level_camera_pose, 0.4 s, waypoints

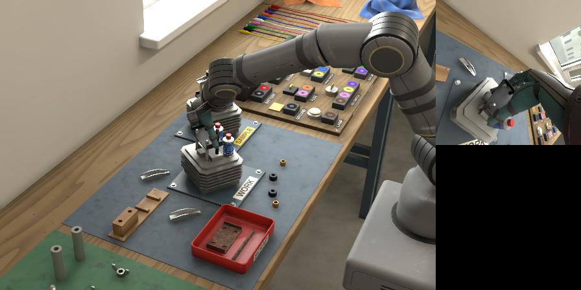R -12 758 1191, 12 99 6, -46 0 89, 75, tips 14 -6 105, 17 82 105, 3 82 105. Base. Camera 887, 1 55 83, 100 -2 0
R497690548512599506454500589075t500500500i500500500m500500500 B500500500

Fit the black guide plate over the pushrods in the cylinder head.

R497693548512599506453500588061t499523502i500484501m500491500
